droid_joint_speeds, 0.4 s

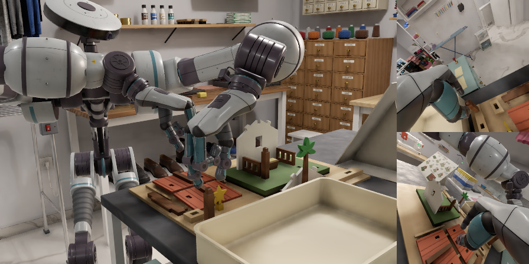R joints 142 25 -96 122 60 -47 60, 591 216 131, 13 22 -97, 53 80 26, 6, tips 21 39 154, 23 77 155, 9 54 93. L joints -32 132 70 85 127 -55 -36, 842 205 134, 2 -3 -100, -45 89 -4, 20, tips 21 -30 153, 23 -86 155, 8 -54 92. Torso joints 290. Camera 1518 12 396, -94 24 -24, 26 97 -3

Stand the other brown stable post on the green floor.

[0.00, 0.00, 0.00, 0.00, 0.00, 0.00, 0.00, 0.94, 0.000, 0.000, 0.000, 0.000, 0.000, 0.000, 0.000, 0.000, 0.000, -0.02, 0.01, -0.01, -0.01, 0.00, 0.00, -0.03, 0.83, 0.000, 0.000, 0.000, 0.000, 0.000, 0.000, 0.000, 0.000, 0.000, 0.000]
